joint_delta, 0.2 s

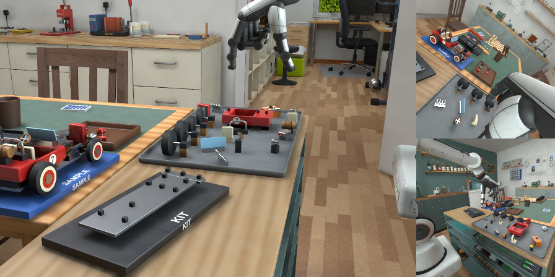R joints 0 -18 122 -8 46 -18, 525 30 980, 0 0 -100, 100 7 0, 84, tips 21 -8 176, 22 134 179, 9 62 106, -14 57 95, -30 56 84. Torso joints 363. Base. Camera 287 1131 1137, 30 -91 -30, -95 -32 1

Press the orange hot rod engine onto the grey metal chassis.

R600523499647504261488t500508500i500490500m500500500r500500500l501500500 B500500500
